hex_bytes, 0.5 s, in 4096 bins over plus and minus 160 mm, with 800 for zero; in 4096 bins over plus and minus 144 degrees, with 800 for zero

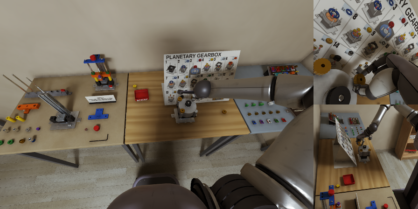R 198 539 405, 0 100 0, 34 0 94, 13, tips 12 21 105, 13 57 106, 6 37 52, -8 36 47. Base. Camera 669, 0 83 55, 100 0 0

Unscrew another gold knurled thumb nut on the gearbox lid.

7F87FC7C17FD7FFB38C538027DC8018038278008007FE8228007F9821800800800
